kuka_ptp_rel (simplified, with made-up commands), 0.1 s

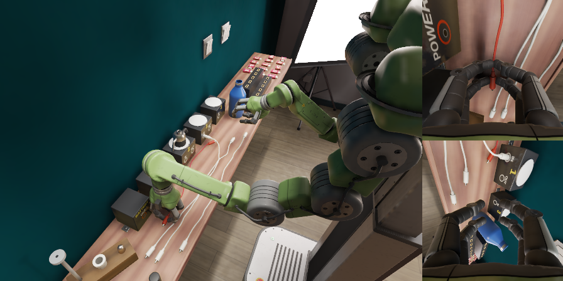R joints -16 -36 36 127 124 105 147, 444 -192 149, 67 -20 -71, 74 22 64, 25, tips 18 -21 147, 18 20 147, -18 21 147, -18 -21 147. L joints 10 4 36 68 128 137 124, 522 276 12, 0 0 -100, -99 -11 0, 0, tips 19 7 143, 18 -5 143, -18 -11 144, -18 12 144. Torso joints 743. Base. Camera 214 621 766, 30 -67 -68, -91 -42 2

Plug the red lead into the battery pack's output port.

R: PTP_REL {A1 -0.01, A2 -0.12, A3 -0.03, A4 0.15, A5 0.01, A6 -0.04, A7 0.04}
R: GRIP(25.0)
L: PTP_REL {A1 0.02, A2 -0.88, A3 1.95, A4 -0.14, A5 -1.25, A6 1.71, A7 -3.76}
